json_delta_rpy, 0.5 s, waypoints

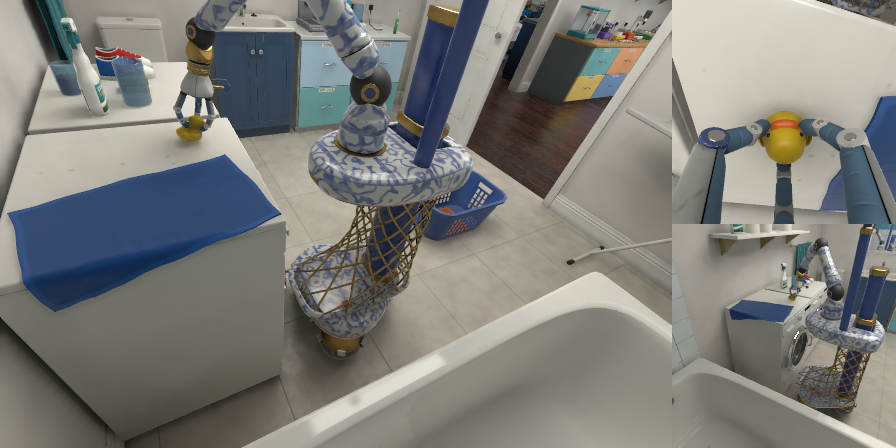R 486 -277 904, 22 4 -98, 28 95 10, 36, tips 0 -26 146, 23 14 146, -22 12 145. Camera 587 747 1388, -41 -63 -66, -88 45 12

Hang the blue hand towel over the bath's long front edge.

{"arm": {"position": {"x": -1.4, "y": -0.1, "z": 6.6}, "grip": 0.40, "thumb": {"thumb_x": 0.0, "thumb_y": -11.2, "thumb_z": 0.1}, "index": {"index_x": 8.9, "index_y": 4.5, "index_z": 0.0}, "middle": {"middle_x": -10.0, "middle_y": 5.6, "middle_z": 1.1}}}
